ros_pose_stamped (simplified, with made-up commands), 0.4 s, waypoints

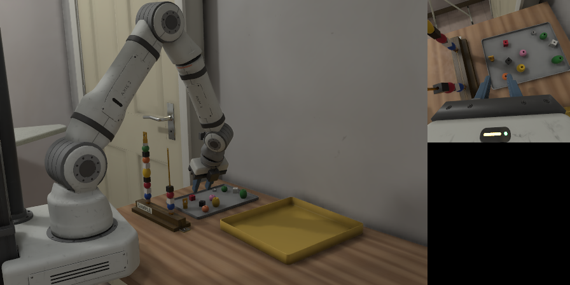R 484 212 100, -1 54 -84, 100 1 -1, 35. Base. Camera -159 -1109 614, 45 86 -24, 88 -47 -3
pose: {position: {x: 0.4842, y: 0.2119, z: 0.0998}, orientation: {x: -0.677, y: -0.680, z: -0.196, w: 0.204}}
gripper: {position: 0.0352}
base: {forward: 0.0000, left: 0.0000, turn_left: 0.000}

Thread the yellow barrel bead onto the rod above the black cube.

pose: {position: {x: 0.5560, y: 0.2535, z: 0.0605}, orientation: {x: -0.741, y: -0.612, z: -0.213, w: 0.176}}
